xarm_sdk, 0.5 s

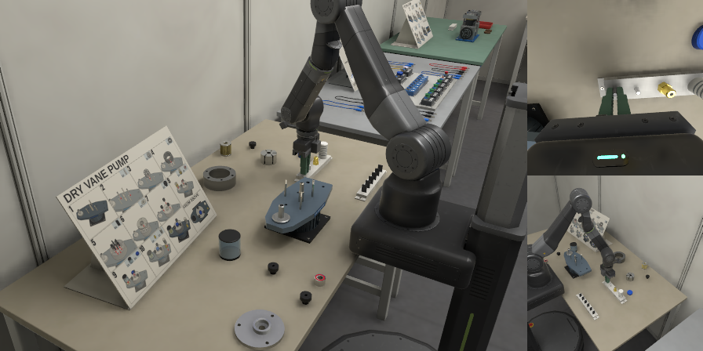R 449 -200 35, 0 0 -100, 1 -100 0, 7. Base. Camera -133 1116 799, 43 -76 -48, -87 -50 1
arm.set_servo_cartesian([448.8, -200.2, 35.0, -180.0, 0.2, 0.5])
arm.set_gripper_position(51)
base.move(0.0, 0.0, 0.0)

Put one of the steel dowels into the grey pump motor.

arm.set_servo_cartesian([442.6, -184.6, 80.6, -180.0, 0.2, 0.5])
arm.set_gripper_position(0)
base.move(0.0, 0.1, 0.0)
